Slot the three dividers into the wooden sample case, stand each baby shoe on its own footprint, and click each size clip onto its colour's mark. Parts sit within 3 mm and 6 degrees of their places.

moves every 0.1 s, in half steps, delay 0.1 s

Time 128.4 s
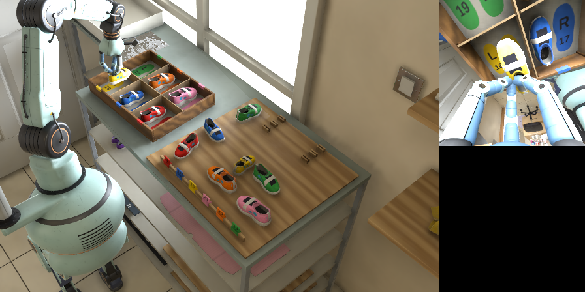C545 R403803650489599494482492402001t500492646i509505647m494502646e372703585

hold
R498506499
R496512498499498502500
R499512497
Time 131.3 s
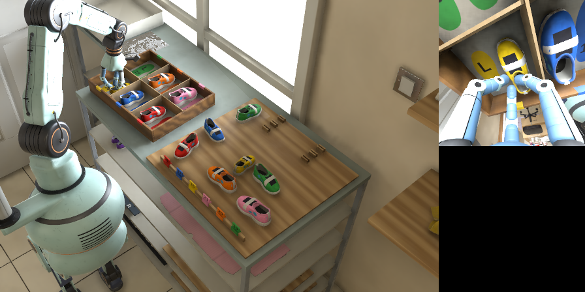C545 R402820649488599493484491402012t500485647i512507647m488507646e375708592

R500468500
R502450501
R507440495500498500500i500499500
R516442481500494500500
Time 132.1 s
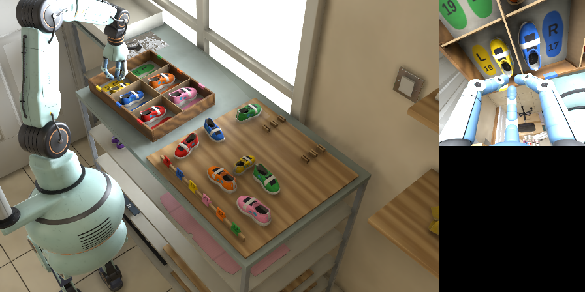C545 R409804641489599494491492401013t500486647i512507647m487507646e373701581

R578500404501474498500
R580500403502472496500
R580500403502474496500
R580500403501474498500
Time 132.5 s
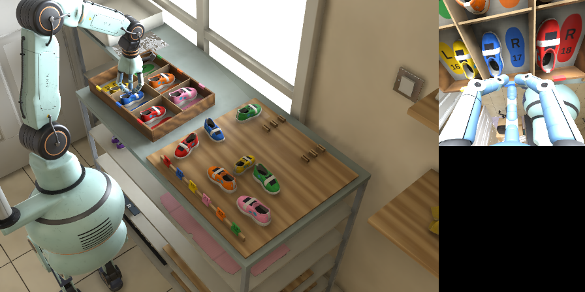C545 R425804621491599494510495401013t500486647i512507647m487507646e376698574

R581500402501472498500
R583500403501472498500
R582500404501474498500
R582500404502474496500
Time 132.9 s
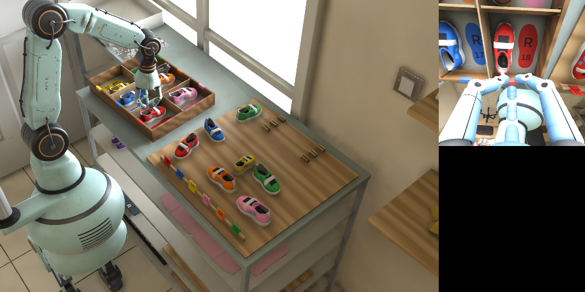C545 R443804599492600494530497405013t500486647i512507647m487507646e381697569

R582502404502472496500
R583502403499472497500
R581502402499472497500
R582500404500472496500
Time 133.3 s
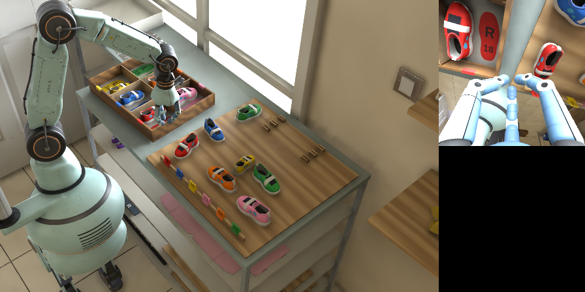C545 R460804578494600494549498413013t500486647i512507647m487507646e391698564

R583500403500472496500
R582500404499474497500
R583502403499474497500
R583502403499472497500
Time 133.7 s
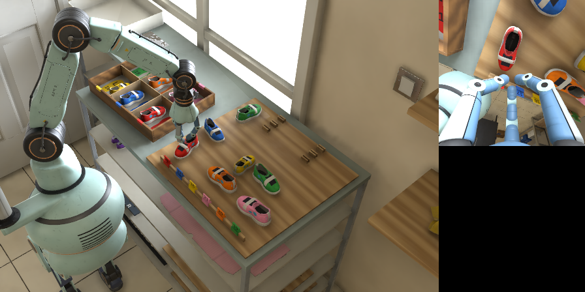C545 R478804557497600495565498424013t500486647i512507647m487507646e403700557

R583500403499472497500
R582500404499474497500
R583502403500474496500
R582502404500474496500
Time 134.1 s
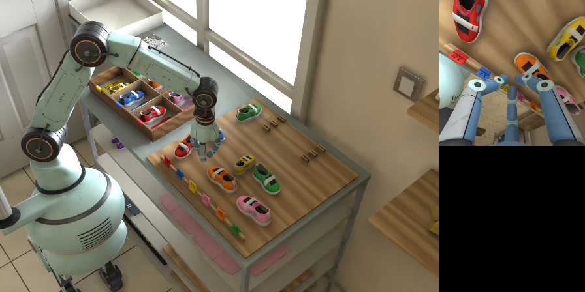C545 R495804535499600495579498439013t500486647i512507647m487507646e417706548

R582502404499472497500
R585502403499472497500
R583502403497474496500
R583500403497474496500
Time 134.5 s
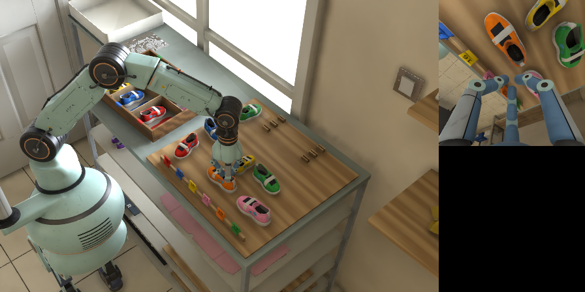C545 R513804514501600495590497457013t500486647i512507647m487507646e431716536

R577500411500474496500
R566502423499478497500
R550502442499484497500
R534502461499488497500
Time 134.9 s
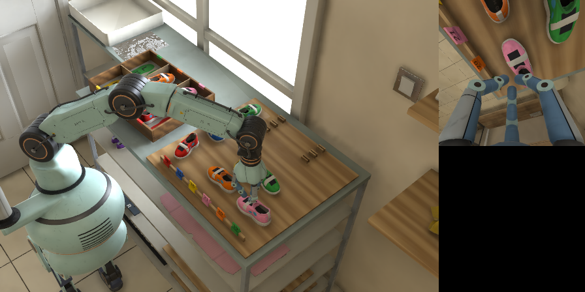C545 R529804494503600495596496474013t500486647i512507647m487507646e444733523

R520502477
R511500487498498499500
R507500495498498499500
hold
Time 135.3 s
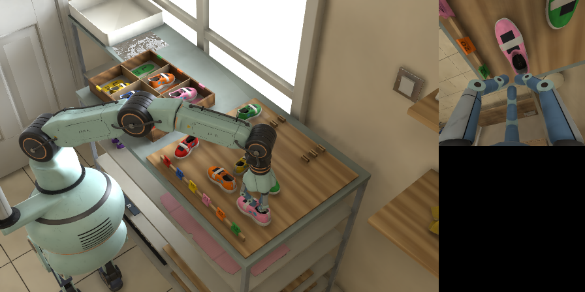C545 R534804488504600495598495479013t500486647i512507647m487507646e449742518

hold
hold
hold
hold
R495508506500502500500
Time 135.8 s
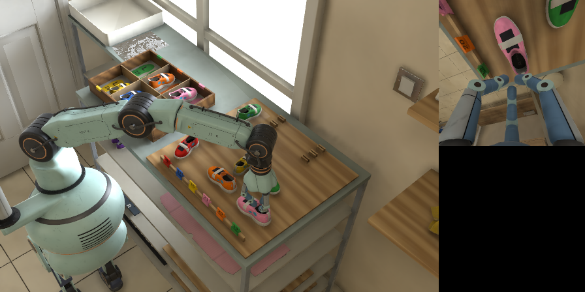C545 R534804488504600495598495480013t500486647i512507647m487507646e449743518

R489520513501504498500
R490534515501504498500
R493544510
R496546505500502500500
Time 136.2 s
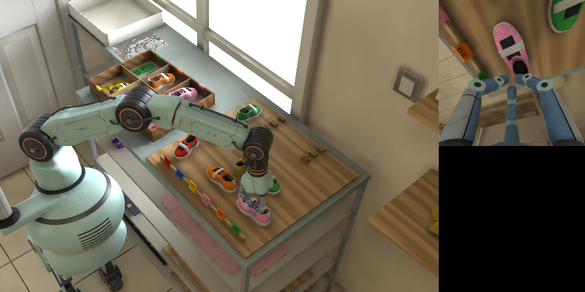C545 R533810490505600495597494478013t500486647i512507647m487507646e447739520

R499540502
R500528500
R500518500
R500508500
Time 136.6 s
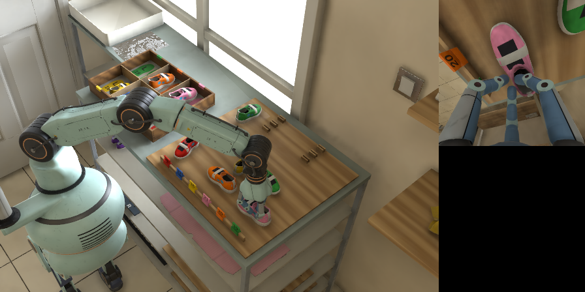C545 R532817491505600495597494477013t500486647i512507647m487507646e448740520

hold
R500500500
hold
Rt500505500i495498500m504498500
hold
Rt500505500i495498500m504498500
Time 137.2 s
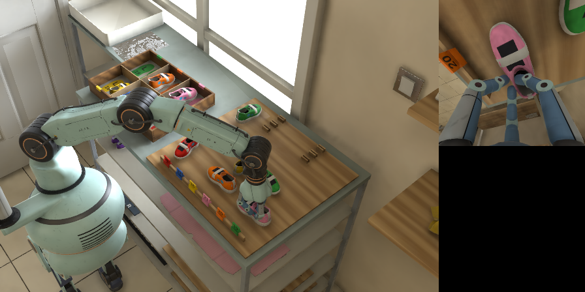C545 R532818491505600495597494477010t500488647i511506647m488507647e448740520

Rt500506499i500500499m505497500
Rt500507499
Rm505497500
Rt500502498i496497498m503499498
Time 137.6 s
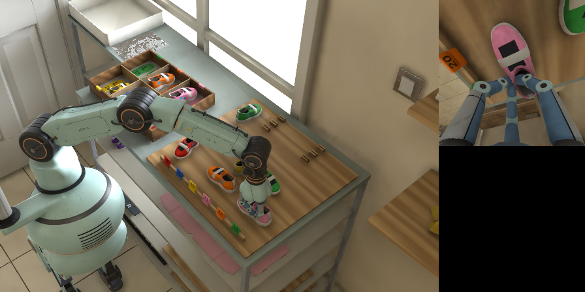C545 R532818491505600495597494477005t500492647i512508647m492504647e448740520

Rt500505497i491494496m507496496
Rt500507495i488492494m509495493
hold
R500498500i489493494
R500488500
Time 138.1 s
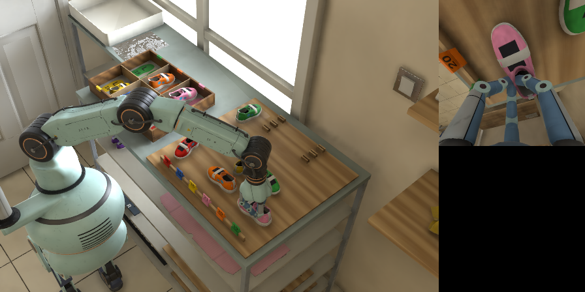C545 R532818491505600495597494477002t500493646i511507647m494503646e448740520

R500474500t500508496m509496495
R500456500i489493494
R500442500i488492494m509495495
R500448500
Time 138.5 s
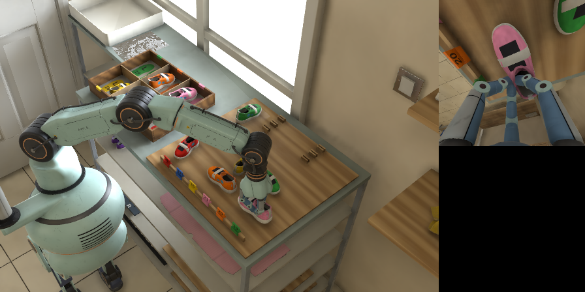C545 R533813491505600495597494477002t500493646i510507647m494503646e447738520

R500462500t500509496i488492493m510495494
R500480500t500510495i487491492m512494493
hold
hold
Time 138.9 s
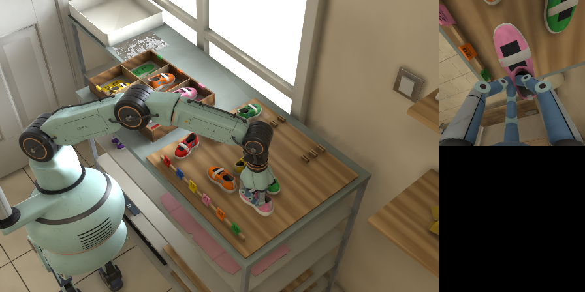C545 R532804491505600495597494477002t500493647i510507647m493503646e446737520

hold
R493488514500504500500
R485478531500510500500
R473482556502516501500
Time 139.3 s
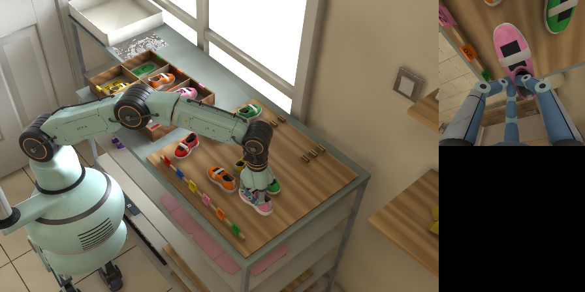C545 R532804491505600495597494477002t500493647i510507647m493502646e446736521

R464494578502524501500
R458498595502530501500
R453498606502534501500
R448498611501534503500
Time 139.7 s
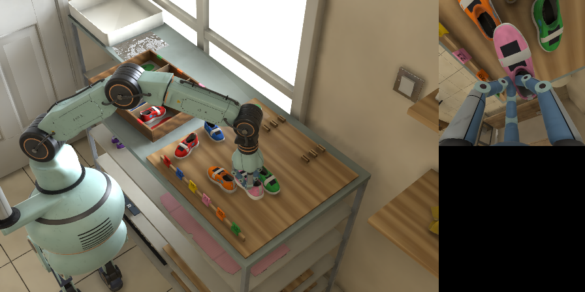C545 R525801508504600495591494460002t500493647i510507647m494502646e439724531

R448498612501534503500
R448500612502536501500
R450500611502536501500
R450498611502536501500
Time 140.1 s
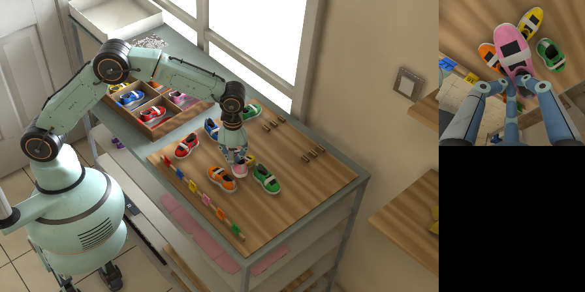C545 R514801532503600494577494437002t500493647i510507647m494502646e429714545

R450498611502534501500
R448500611502534501500
R449500609502536501500
R450498611502536501500
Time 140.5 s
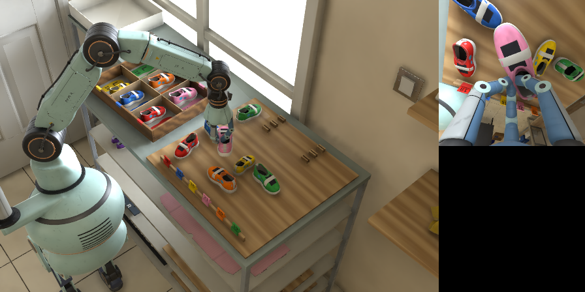C545 R503801557501600494558495419002t500493647i510507647m494502646e420709557

R450498611502536501500
R449500609501534503500
R450500611501534503500
R449500613502536501500
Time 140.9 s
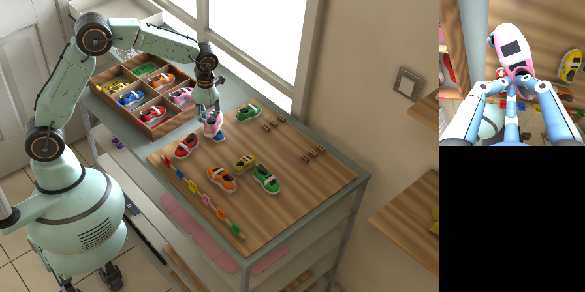C545 R492801581500600495534495406002t500493647i510507647m494502646e413708567

R448500612502536501500
R449500609502534501500
R453500606502534501500
R458500595502532501500
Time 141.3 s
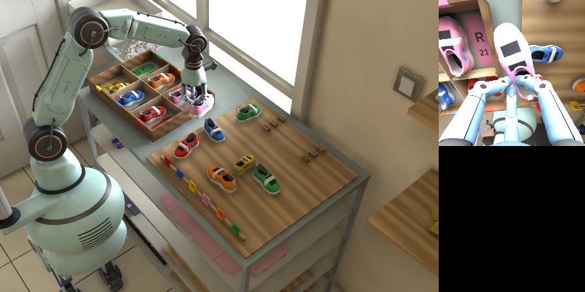C545 R481801606498600495509496400002t500493647i510507647m494502646e407709576

R464500578502526501500
R476506555502518501500
R484512537502512501500
R490512520
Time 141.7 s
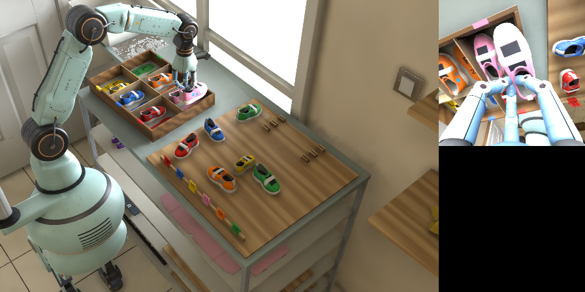C545 R473802624497600496489496401001t500493647i510507647m494502646e405711583

R496506509
hold
hold
hold
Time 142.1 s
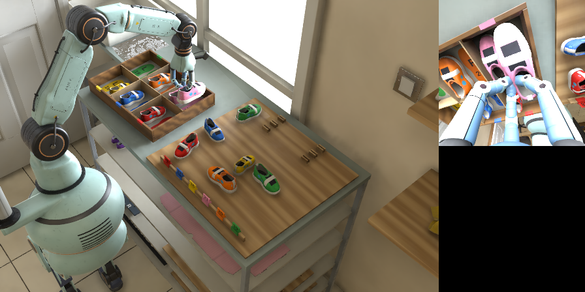C545 R472803627497600497486497401001t500493647i510507647m494502646e405712584

hold
hold
R501506498503502499500
R502514496505502498500
R500532496505502498500
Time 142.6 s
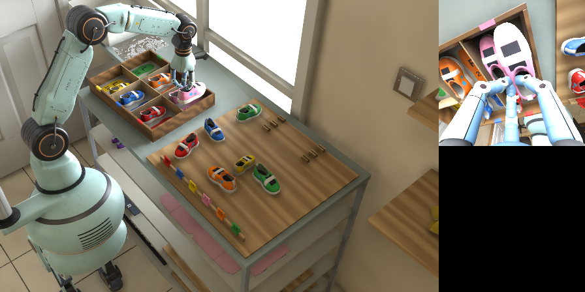C545 R472804627497600498486498401001t500493647i510507647m494502646e405712584

R501550498
R500554500
R500546500
R498530499
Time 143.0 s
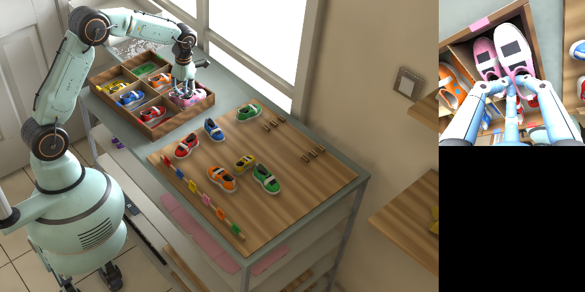C545 R472813626497600500485500401001t500493647i510507647m494502646e407713585

R500516500
R500508500
R500506500
hold
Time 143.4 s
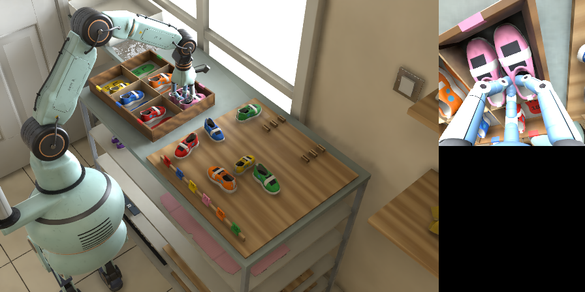C545 R472818626498600500485500401001t500493647i510507647m494502646e408715586

hold
hold
Rt500505497i493496496m506497496
Rt500501500i499500500m501500500
Rt500498500i502501500m498501500
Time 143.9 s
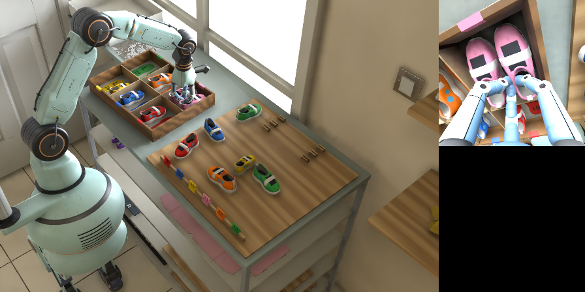C545 R472818626498600500485500401002t500492647i510507647m493502646e408715586

Rt500496500i504502500m496502500
Rt500496499
Rm497502500
Rt500497500i499499500m498502500
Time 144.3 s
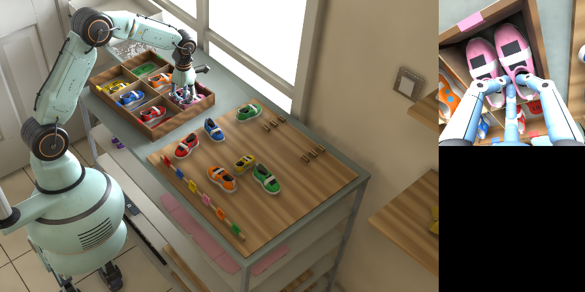C545 R472818626498600500485500401010t500488646i513509647m490504646e408715587

hold
R500494500m499502500
R500482500i499499499
R500466500m499501501
R500452500
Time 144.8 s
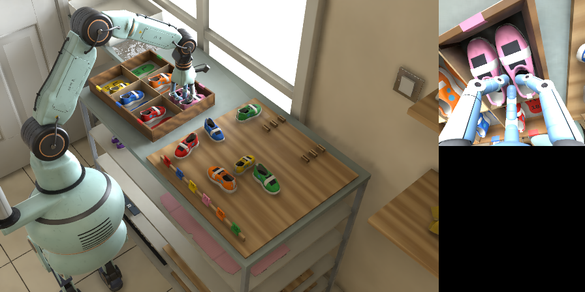C545 R472816626498600500485500401012t500486647i512508647m488506646e407714586

R505452494500498500500
R514468480500496500500
R530484461500492500500
R548494439500486500500
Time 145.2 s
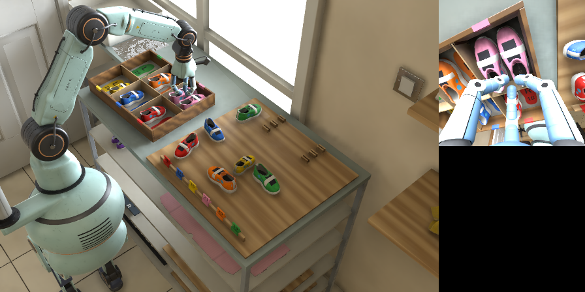C545 R473807624498600500486500401012t500486647i512507646m488507647e406712583

R561498421501482498500
R571500405499480497500
R568502406499480497500
R562502419499482497500
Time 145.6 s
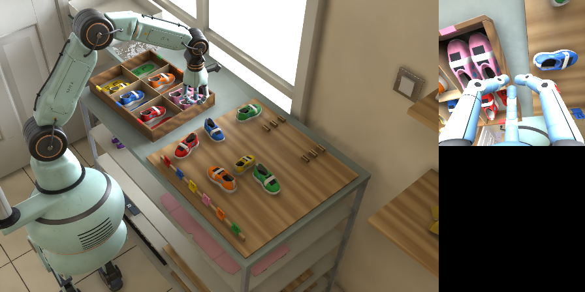C545 R486807607499600500499500400012t500486647i512507646m488507647e412712577

R546500438499486497500
R532500458498490499500
R519500474
R511500487500498500500
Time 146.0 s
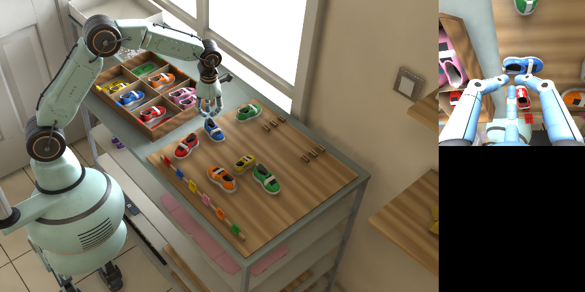C545 R496807593500600500510500401012t500486647i512507646m488507647e419713571

R504500495
hold
R500500500
hold
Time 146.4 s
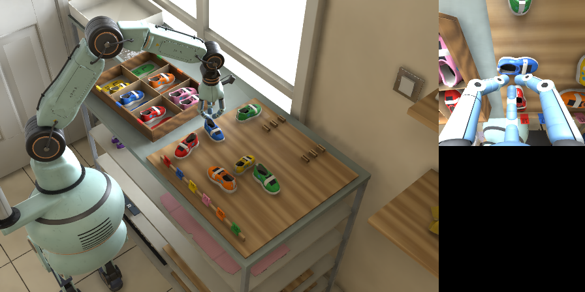C545 R498807591499600500511500401012t500486647i512507646m488507647e420713570

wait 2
R511508510
R521518517499500497500
R521530517
R517538515
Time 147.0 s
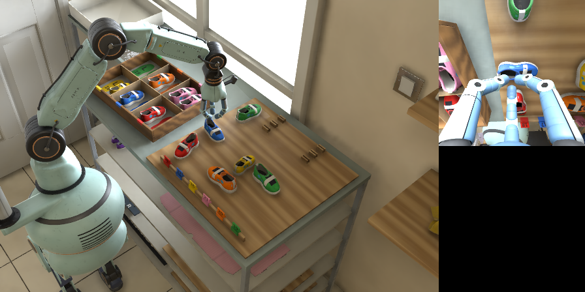C545 R501809593500600500511500401012t500486647i512507646m488507647e422715572

R509540509
R503538504
R500528500
R498518499
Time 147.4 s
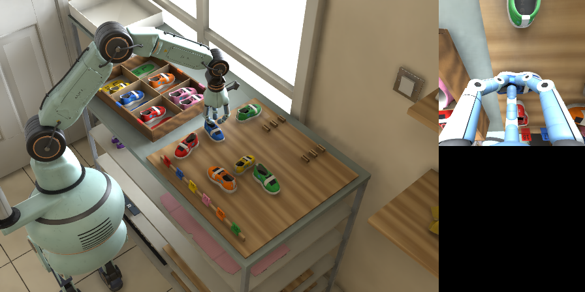C545 R502818595500600499511499401012t500486647i512507646m488507647e425720574

hold
R500502500
hold
hold
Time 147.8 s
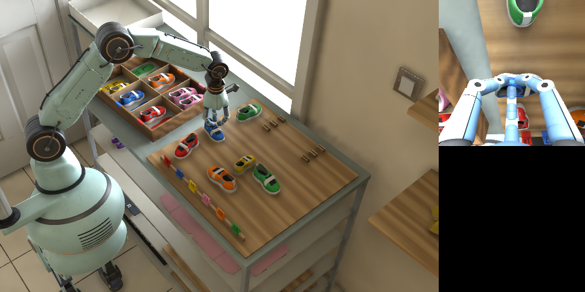C545 R502819595501600500511500401012t500486647i512507646m488507647e426720574

Rt500505500i496497500m505497500
hold
Rt500505500m505497500
Rt500506500i496497500m501500499
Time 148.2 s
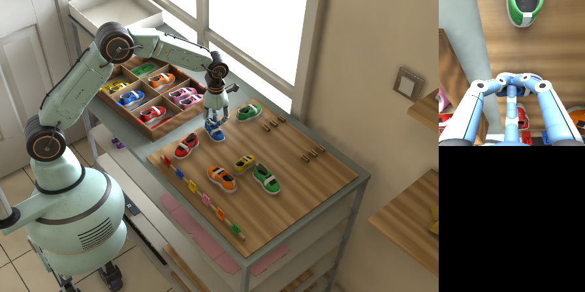C545 R502819595501600500511500401006t500489647i509505647m490506648e426720574

Ri495498500
Rt500506499i495498500
Rt500503498i497498498m506496498
Rt500506496i493496495m511493495
Rt500507495i491495493m513492493
R500490500m511493494
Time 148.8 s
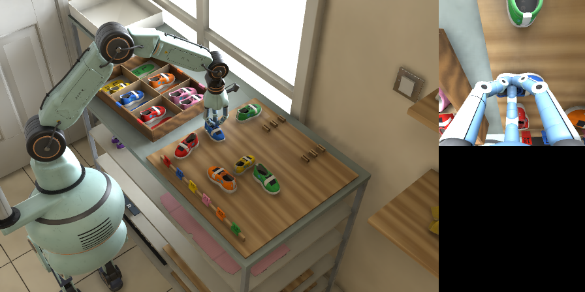C545 R502819595501600500511500401002t500493647i507504647m490506648e426720574

R500474500i492496495m511494494
R500454500
R500442500
R500448500
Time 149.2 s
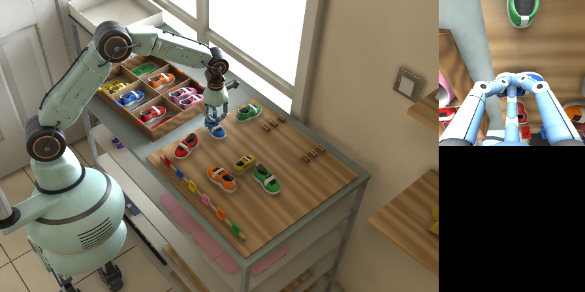C545 R502814595501600500511500401001t500493646i507503646m491506647e424719573

R500462500
R500482500
hold
hold
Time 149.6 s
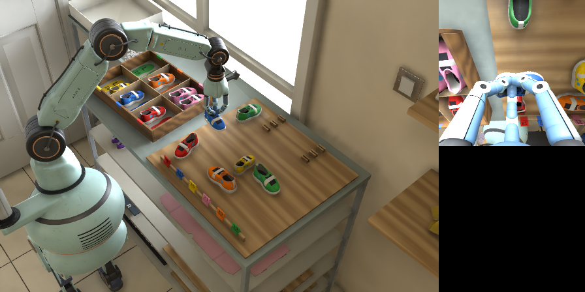C545 R502805595501600500511500401001t500493646i507503646m491506647e422716572

R486490506500490500500
R467482513500478500500
R441484520500462500500
R419494529500448500500
